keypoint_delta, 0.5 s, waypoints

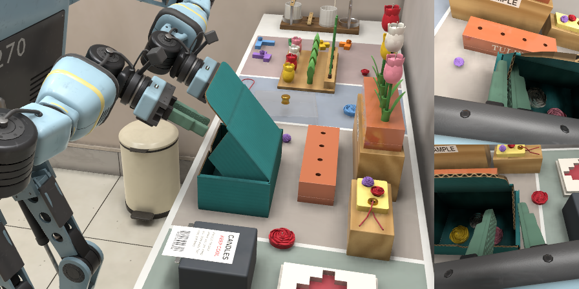R -30 515 936, 87 48 -12, -6 -14 -99, 29. L 60 553 1108, 87 47 -18, -20 -1 -98, 2. Base. Camera 1547, 0 51 86, 100 0 0

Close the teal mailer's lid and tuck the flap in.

R479442499467540533511505542 L500500500501500505499500496
